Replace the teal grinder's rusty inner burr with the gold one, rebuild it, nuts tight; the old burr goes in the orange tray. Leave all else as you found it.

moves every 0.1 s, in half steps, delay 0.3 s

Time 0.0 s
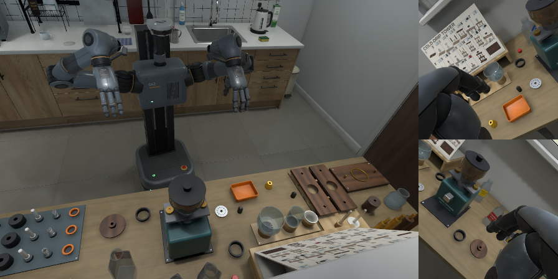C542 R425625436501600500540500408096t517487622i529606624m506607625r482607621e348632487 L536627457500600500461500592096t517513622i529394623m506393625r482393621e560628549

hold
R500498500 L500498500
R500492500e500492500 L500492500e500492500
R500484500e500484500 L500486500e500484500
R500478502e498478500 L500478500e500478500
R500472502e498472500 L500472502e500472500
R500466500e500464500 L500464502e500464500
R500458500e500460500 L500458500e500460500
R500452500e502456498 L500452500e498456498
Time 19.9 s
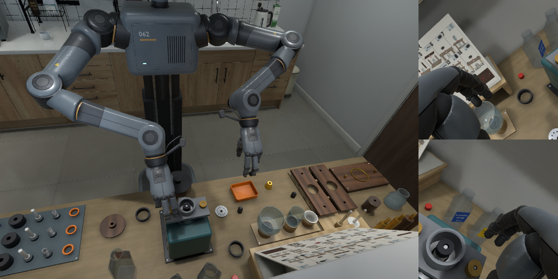C542 R485659354507600502526500404078t517500623i528594625m506594624r487540567e390597407 L546649393500600500473500596077t516500624i528407625m506406624r487459566e589577491

R500500500
hold
R502502498t500504500i500498500m500497500
R505514491t500506500m500498500
R509530482498498500500t500518501i499492501m500492500r500501498
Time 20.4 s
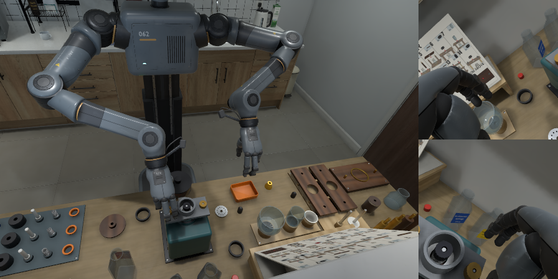C542 R485659354507600502526500404078t517500623i528594625m506594624r487540567e390597407 L546649393500600500473500596077t516500624i528407625m506406624r487459566e589578491

R510540476t500502500i500499500m500499500r500501500
R508542476t500496500i500499500m500499500
R504528475m500502500r500500501
R500510474500500500500
R492500477
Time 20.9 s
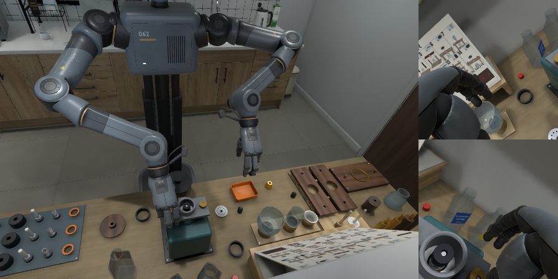C542 R487667349507600502527500404066t517507624i528590625m506589624r487541566e395601407 L546649393500600500473500596077t516500624i528407625m506406624r487459566e589578491

R484500478t499506500
R484500476t497508501
R489500471t496511501
R499500468t496514501
R510500472t499517501 L501502496500500500500
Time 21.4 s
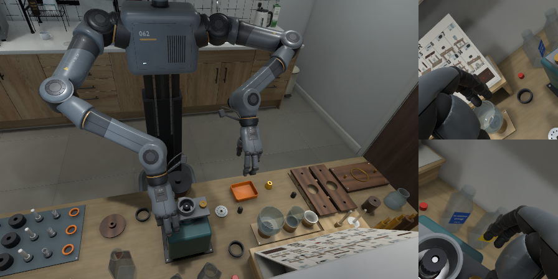C542 R486668346507600502528500404079t519495623i527590625m506590624r487541567e396601407 L546649394500600500473500596077t516500624i528407625m506406624r487459566e589578491

R522498484t504516501
R528496498t505510500e521494493
R524496508t504502500
R516498514t502496500
R508498515t501492500
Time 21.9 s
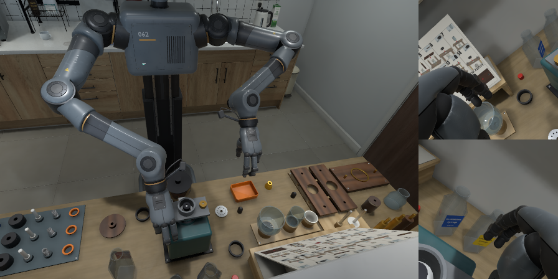C542 R489668340507600502527500404062t515511623i527590625m506590624r487541567e400600405 L546649393500600500473500596077t516500624i528407625m506406624r487459566e589578491

R503500518t500491500 L498500498
R495502519t499489500
R487502520t498486500
R478502516t497485499
R471502509t494485499
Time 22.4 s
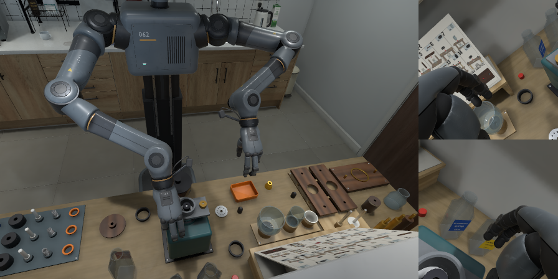C542 R492668344507600501527499404062t520512624i527590625m506590624r487541567e400601406 L546649393500600500473500596077t516500624i528407625m506406624r487459566e589578491

R467502495t493488498 L494498499
R469500485t492494498
R480500479t493501499
R492500477t496505500
R507500481t498507501 L504500501
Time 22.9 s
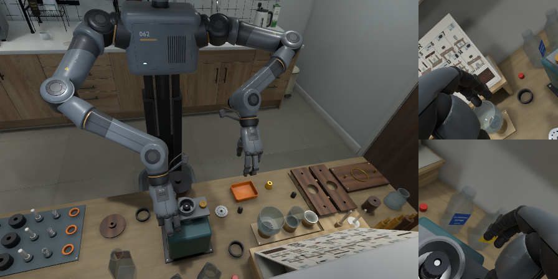C542 R486668345507600502527500404081t517493622i527590625m506590624r487541567e396601406 L546649393500600499473500596077t516500624i528407625m506406624r487459566e589578491

R516498485t501508501
R521498491t503508501
R524498498500500500500t506507501
R525500506t508505501 L502502500
R527500514t510503502
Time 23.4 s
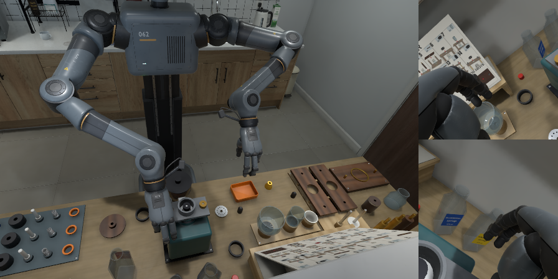C542 R487668340507600501527500404073t509501622i527590625m506590624r487541567e399600406 L546649393500600500473500596077t516500624i528407625m506406624r487459566e589578491

R524500523t512501502
R515502528t511496501
R498502525t506493500e488498502
R485500519t503493499 L496496501
R477500510t498495499
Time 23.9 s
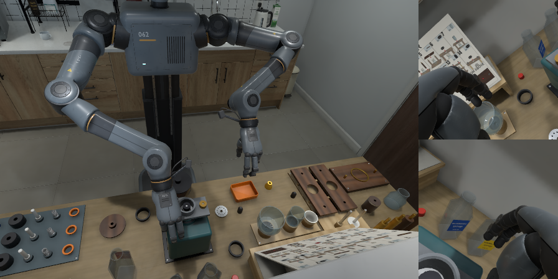C542 R492668343507600502528500404064t520510624i527590625m506590624r487541567e401601406 L547649393500600500473500596077t516500624i528407625m506406624r487459566e589578491

R476502504t495495499 L495500497
R480502499t493495500
R485500496t492497500
Rt491501500
Rt490504500
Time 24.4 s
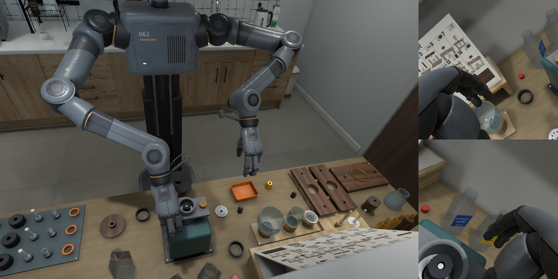C542 R489668346507600502527500404073t525501623i527590625m506590624r487541567e397601406 L547649393500600500473500596077t516500624i528407625m506406624r487459566e589578491

Rt491506500
Rt492508500
R499500494t494510500 L502500500
Rt496511501
Rt498511501
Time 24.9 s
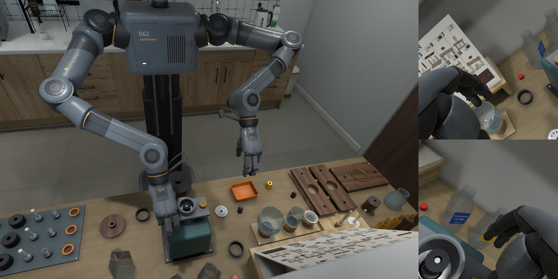C542 R487668347507600502527500404077t515497623i527590625m506590624r487541567e396601406 L546649393500600499473500596077t516500624i528407625m506406624r487459566e589578490

Rt500512501
Rt501513501
Rt502514501
R498498490t503515501
R494498485t503516501 L500502498
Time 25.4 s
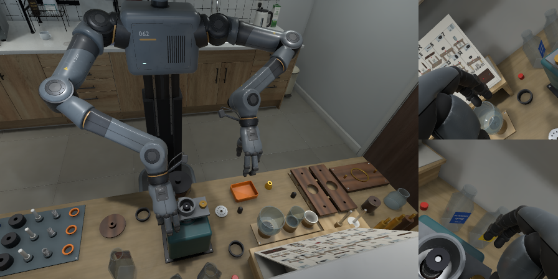C542 R487668347507600502527500404075t513498623i527590625m506590624r487541567e396601406 L546649393500600499473501596077t516500624i528407625m506406624r487459566e589578491

R489498480t504516501
R488498474t503518501
R495498470t503519501
R508498472t505519501
R519498481t506514500
R523498490t505504500
